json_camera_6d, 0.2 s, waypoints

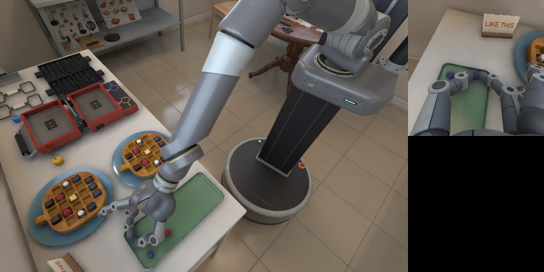R -185 271 548, -48 84 25, -78 -54 32, 9, tips 0 -17 176, 30 109 168, 0 15 178, -30 109 169. Camera 635, 5 -61 -79
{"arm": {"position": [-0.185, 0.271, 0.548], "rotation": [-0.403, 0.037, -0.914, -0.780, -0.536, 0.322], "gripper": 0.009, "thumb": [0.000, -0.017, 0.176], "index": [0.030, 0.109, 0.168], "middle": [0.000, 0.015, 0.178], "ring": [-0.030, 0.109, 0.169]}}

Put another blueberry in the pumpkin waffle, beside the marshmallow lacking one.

{"arm": {"position": [-0.184, 0.264, 0.540], "rotation": [-0.403, 0.037, -0.914, -0.780, -0.536, 0.323], "gripper": 0.000, "thumb": [0.000, -0.012, 0.174], "index": [0.030, 0.105, 0.171], "middle": [0.000, 0.008, 0.176], "ring": [-0.030, 0.105, 0.171]}}
